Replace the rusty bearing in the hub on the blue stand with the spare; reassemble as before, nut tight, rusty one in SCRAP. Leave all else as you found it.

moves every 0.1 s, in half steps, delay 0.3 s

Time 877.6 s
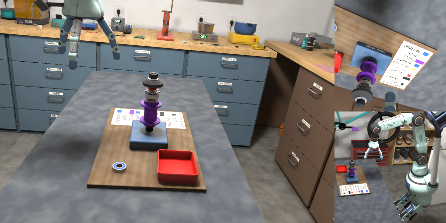C523 R452542426501600500506500600142t500418647i571541647m429541647e368457428

hold
R500494500
R500480500e500480500
R503462500e500460500
R504448499e500448500
R504446499500500500500e498450501
R500450500e498450501
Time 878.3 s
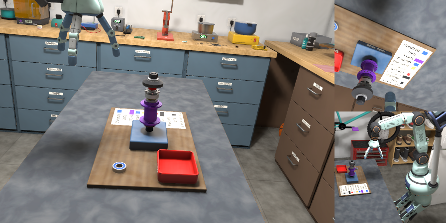C523 R452538426501600500506500600142t500418647i571541647m429541647e368456428

R498458501e500452500
R500468500e504452499
R499488498e507460500
R497502500
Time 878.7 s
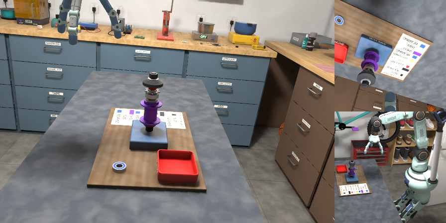C523 R453528426501600500506500600142t500418647i571541647m429541647e368445428

hold
hold
R497494500500500500500
R503498500t500501500i499500500m501500500
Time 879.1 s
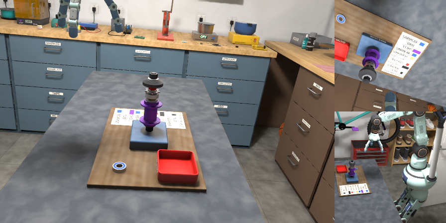C523 R453525426501600500506500600142t500418647i571541647m429541647e369437428

R515502506498512501500t500512500i490494500m510494500
R526504515498528501500
R533506520500542503500t500511500i491495500m509495500
R537506522500552500500t500507499i491495499m509495499
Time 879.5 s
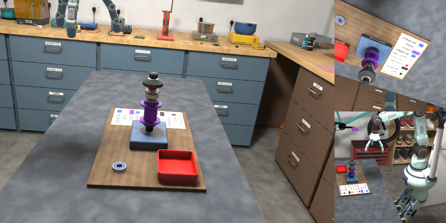C523 R452525426501600500507500600142t500419647i570541647m430541647e369437428

R538506524500558500500t500506500i491495500m509495500
R538506524500562500500t500505500i491495500m509495500
R538506524499566498500t500506500i490494500m510494500
R538506524499570498500t500507500i490494500m510494500
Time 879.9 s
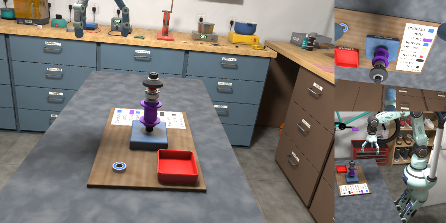C523 R460526431500600500539500592116t500433647i557533647m443533647e376439429

R538506524499574498500t500508500i490494500m510494500
R538508524499574498500t500508500i490494500m510494500
R538508524499574498500t500508500i490494500m510494500
R540506523500574500500t500508500i490494500m510494500
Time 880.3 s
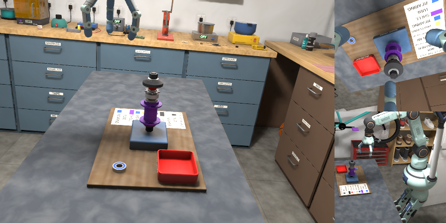C523 R468527436499600500579501562094t500441647i546526647m454526647e384443431

R538506524502572499500t500508500i489494500m511494500
R538506524500570497500t500511500i489494500m511494500
R537506522499564498500t500512500i489494500m511494500
R537508522499558498500t500512500i490494500m510494500
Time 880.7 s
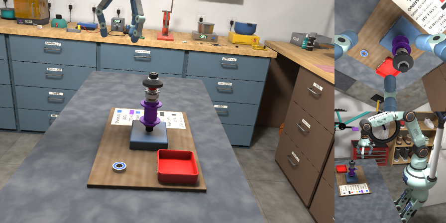C523 R476529441499600500599501512070t500450647i535520647m465520647e392447433

R537508522499554498500t500512500i495497500m505497500
R534506522500548500500t500513500i496498500m504498500
R524504515500532500500t500504500i497498499m503499499
R509502506500514500500t500510496i485491493m515491493
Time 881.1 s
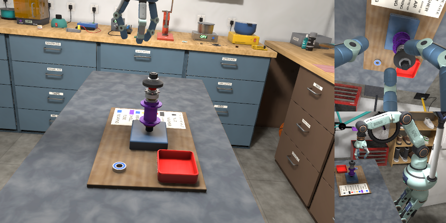C523 R484530446500600500594500466043t500464647i523513647m477513647e399452435

Rt500504500i499500500m501499500
R500498500t500510496i490494495m510494495
Rt500515494i485492491m515491491
Rt500499501i505503502m495503502
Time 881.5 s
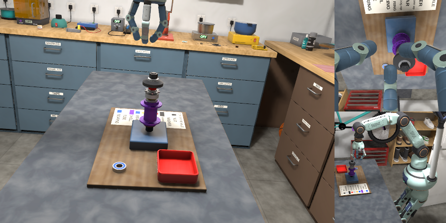C523 R488531449499600500585501448030t500473646i518510646m482511646e404456437

B501497500
Ri513508506 B504491500
B507482500
Rm497502501 B509475500
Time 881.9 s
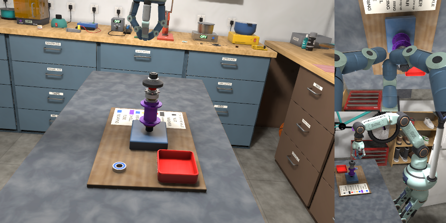C523 R488531449499600500585501448010t500483643i510505642m490505642e404456437

B510472500
B510474500
B508480500
B505487500
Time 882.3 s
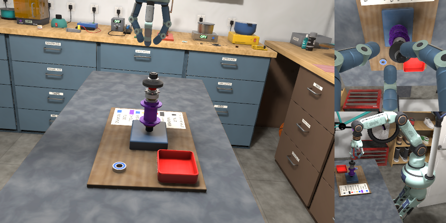C523 R491531440499600500585501448029t500477646i520511646m481511647e406456430

hold
hold
hold
hold
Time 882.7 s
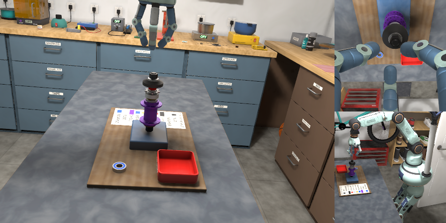C523 R494531432499600500585501448030t500477646i520511646m480512647e409456420

hold
hold
hold
hold
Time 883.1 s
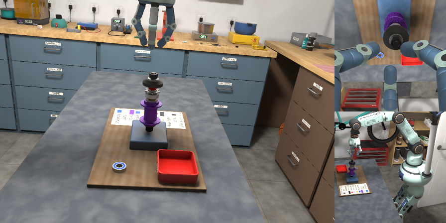C523 R493531433499600500585501448030t500477646i520511646m480512647e409456420

R502506499499528498500
R504514495499560498500
R504518495499580498500
R504518495499592498500
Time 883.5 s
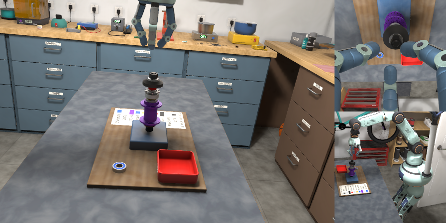C523 R493531433499600500584500446030t500477646i520511646m480512647e409456420

R504516495499600498500
R505516494500608500500
R506516495499610498500
R505516496499608498500
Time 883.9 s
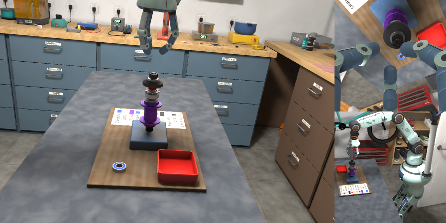C523 R494535432500600499537500407030t500477646i520511646m480512647e410456420

R505516496499602498500
R504516495499596498500
R504516495499586498500
R505514496500570500500
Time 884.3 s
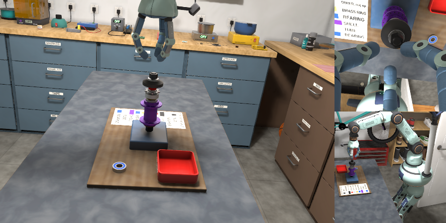C523 R495538431500600500458500409030t500477646i520511646m480512647e411457420

R503510498500542500500
hold
hold
R498498501500500500500
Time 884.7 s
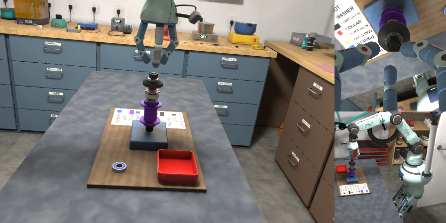C523 R496541430500600500418500443030t500477646i520511646m480512647e413459420

hold
R500500500
R499502498
R499512496500496500500
R497524492500494500500
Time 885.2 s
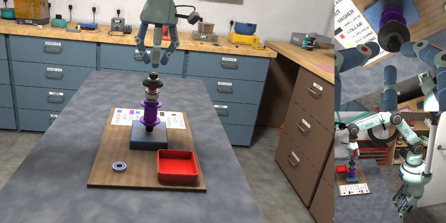C523 R496541430500600500414500449030t500477646i520511646m480512647e413459420

R498526494
R499522496500498500500
R499520498
R500518500t500505500i496498500m505497500
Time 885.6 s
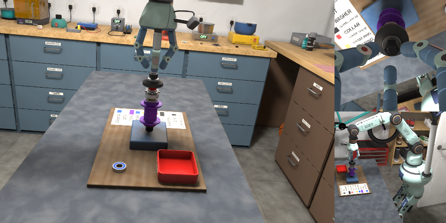C523 R496545429500600500415500447030t500477646i520511646m480512647e413459419

R500510500
Ri496498500
Rt500505500i496498500m505497500
Rt500504500i496498500m505497500
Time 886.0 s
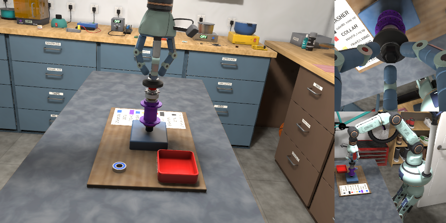C523 R496549428500600500416500447026t500479646i518511646m482511647e414460419

Rt500505500i496498500m505497500
Rt500501500i499499500m502499499
R502502499500498500500t500507497i491494495m510494494
R502502499500478500500t500514493i482490489m518489488
